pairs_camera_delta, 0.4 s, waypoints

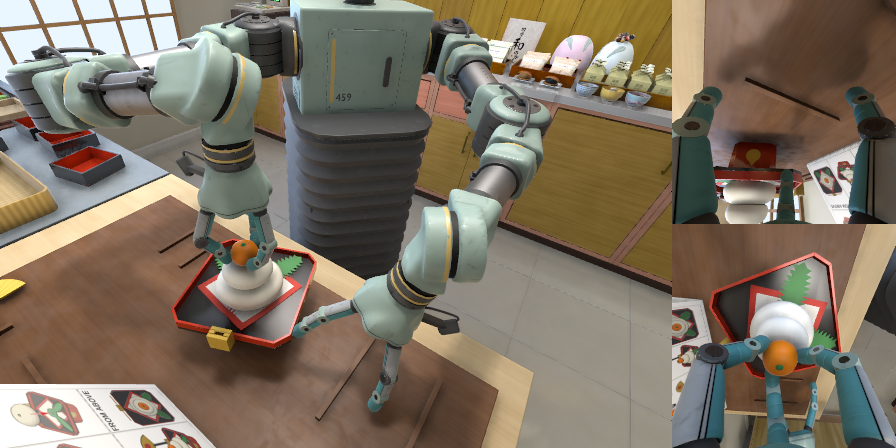R -137 39 501, -5 78 62, 86 -28 42, 37, tips 0 -27 145, 9 19 143, -30 0 144. L 25 183 499, -42 68 60, 36 73 -58, 142, tips 0 82 147, 71 -41 147, -74 -38 146. Base. Camera 515, 5 -77 -63

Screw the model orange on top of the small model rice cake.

R: position x=+2 y=+1 z=-1 rotation rx=+0.1 ry=-0.4 rz=-0.5 grip=+12 thumb thumb_x=+0 thumb_y=-7 thumb_z=+0 index index_x=+15 index_y=+5 index_z=+2 middle middle_x=-2 middle_y=+10 middle_z=+2 | L: position x=+6 y=+0 z=+0 rotation rx=+0.0 ry=+0.5 rz=+0.8 grip=-1 middle middle_x=-8 middle_y=-16 middle_z=-7 | base forward=+0 left=+0 turn_left=-0.1
